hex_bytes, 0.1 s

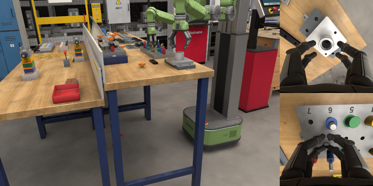R 85 301 1801, 0 100 0, 27 0 -96, 3, tips 19 -10 146, 18 10 147, -18 9 146, -18 -10 146. L 230 229 1320, 0 100 0, 86 0 -50, 56, tips 18 36 146, 18 -36 146, -18 -36 146, -18 36 146. Base. Camera 1225, -1 37 93, 100 4 0

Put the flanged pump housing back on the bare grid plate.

7FF80180D8037FF81CF9E8008008008008008008008008008008008008008008008008008008E3800800800800800800800800800800800800800800800
